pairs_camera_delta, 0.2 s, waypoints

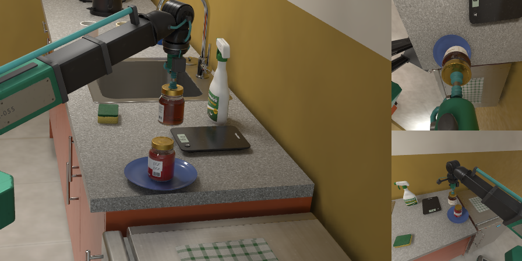R -60 -115 1724, -8 91 40, 92 -9 38, 0. Camera 831, 7 -92 -40

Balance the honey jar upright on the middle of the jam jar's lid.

position x=-13 y=+23 z=-30 rotation rx=-0.1 ry=+1.4 rz=+0.6
